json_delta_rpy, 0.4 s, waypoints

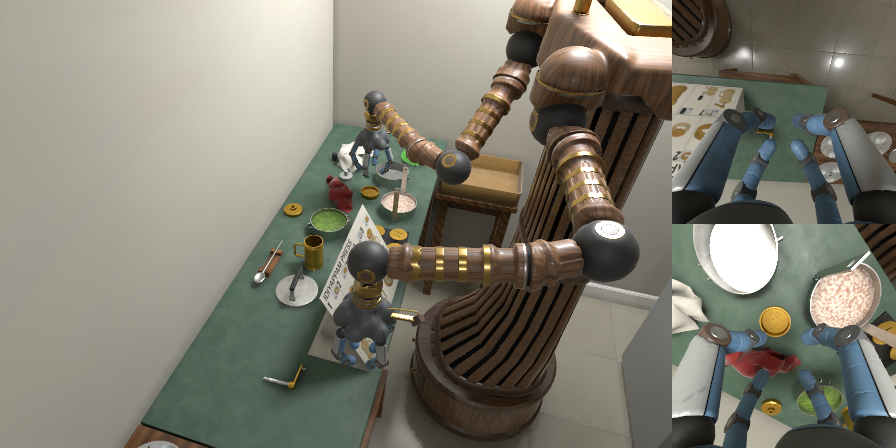R 557 -260 152, 0 0 -100, 21 98 0, 73, tips 0 -46 178, 46 0 179, 0 46 179, -46 0 178. L 500 716 307, 0 1 -100, -64 77 1, 40, tips 0 30 179, 29 0 179, 0 -30 179, -29 0 179. Base. Camera 473 1382 1246, 10 -76 -65, -99 -14 1

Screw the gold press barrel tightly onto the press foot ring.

{"right": {"position": {"x": -0.9, "y": 7.5, "z": 2.5}, "rotation": {"roll": -0.5, "pitch": 0.0, "yaw": 0.0}, "thumb": {"thumb_x": 0.0, "thumb_y": -0.1, "thumb_z": 0.0}, "index": {"index_x": -0.6, "index_y": 0.0, "index_z": -0.1}, "middle": {"middle_x": 0.0, "middle_y": -0.4, "middle_z": -0.1}, "ring": {"ring_x": -0.3, "ring_y": 0.0, "ring_z": 0.0}}, "left": {"position": {"x": -1.5, "y": 8.4, "z": -5.1}, "rotation": {"roll": -0.5, "pitch": -0.1, "yaw": 0.0}, "index": {"index_x": 0.4, "index_y": 0.0, "index_z": 0.1}, "middle": {"middle_x": 0.0, "middle_y": 0.2, "middle_z": 0.2}, "ring": {"ring_x": -0.4, "ring_y": 0.0, "ring_z": 0.2}}, "base": {"forward": -5.9, "left": 66.2, "turn_left": 3.5}}
